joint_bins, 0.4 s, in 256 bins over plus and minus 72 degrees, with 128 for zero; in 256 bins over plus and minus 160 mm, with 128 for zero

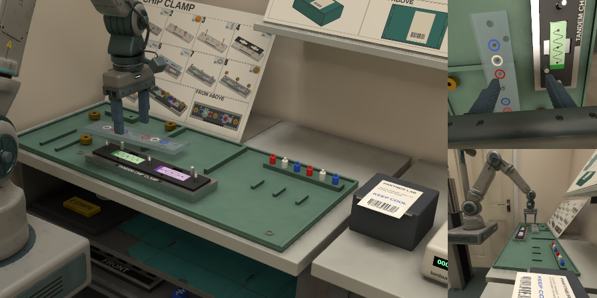R joints -13 25 -4 112 -2 43 103, 516 71 76, 0 -4 -100, -100 4 -1, 68. Torso joints 451. Camera -497 -769 620, 78 47 -42, 53 -85 4

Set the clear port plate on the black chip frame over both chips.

123 139 127 114 126 132 133 158 128
